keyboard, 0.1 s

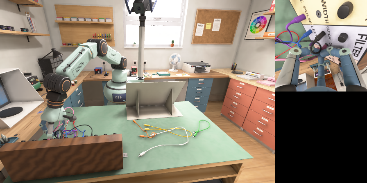R -389 405 449, -23 96 -16, -60 -27 -75, 1, tips 0 -10 133, 5 3 130, -9 5 133. Base. Camera 1339, 0 38 93, 100 -1 0

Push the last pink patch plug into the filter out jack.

> f2 s2 thumb 0 5 -5 index -7 -4 -8 middle 6 -4 -8
